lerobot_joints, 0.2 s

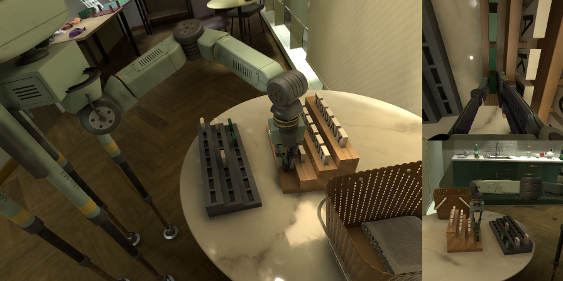R joints -36 104 100 97 77 78 -145, 744 -108 808, 0 0 -100, 100 -7 0, 17. Torso joints 618. Base. Camera 596 -577 1346, -9 75 -65, 98 -6 -19
{"j1.pos": -35.8, "j2.pos": 104.1, "j3.pos": 100.1, "j4.pos": 97.1, "j5.pos": 77.1, "j6.pos": 78.5, "j7.pos": -144.8, "grip.pos": 14, "t1.pos": 618.1, "forward.pos": 0.0, "left.pos": 0.0, "turn_left.pos": 0.0}

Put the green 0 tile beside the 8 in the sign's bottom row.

{"j1.pos": -35.8, "j2.pos": 104.1, "j3.pos": 100.1, "j4.pos": 97.1, "j5.pos": 77.1, "j6.pos": 78.5, "j7.pos": -144.8, "grip.pos": 22, "t1.pos": 618.1, "forward.pos": -0.1, "left.pos": 0.0, "turn_left.pos": 0.0}
